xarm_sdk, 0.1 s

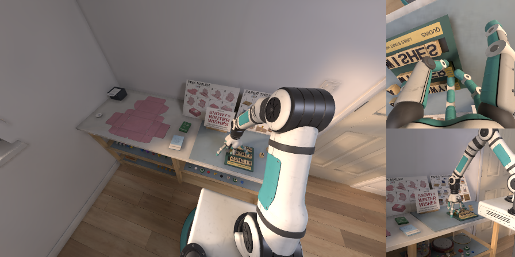R 506 94 45, -6 -5 -100, 94 32 -8, 23, tips 0 -20 147, 95 -31 142, 9 13 145, -13 19 147, -102 -33 138. Base. Camera 16 210 828, 59 19 -78, 30 -95 0
arm.set_servo_cartesian([505.7, 94.2, 45.2, -175.6, 1.5, 109.1])
arm.set_gripper_position(125)
arm.move_thumb(0.0, -19.9, 146.9)
arm.move_index(95.2, -31.3, 141.8)
arm.move_middle(9.0, 13.1, 145.3)
arm.move_ring(-13.1, 18.8, 147.2)
arm.move_little(-102.3, -33.4, 138.2)
base.move(0.0, 0.0, 0.0)

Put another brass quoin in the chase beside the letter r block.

arm.set_servo_cartesian([502.5, 96.4, 42.3, -178.8, 4.6, 108.9])
arm.set_gripper_position(132)
arm.move_thumb(0.0, -20.1, 147.0)
arm.move_index(95.3, -31.4, 141.7)
arm.move_middle(10.0, 13.1, 145.2)
arm.move_ring(-13.5, 19.7, 147.1)
arm.move_little(-102.3, -33.6, 138.7)
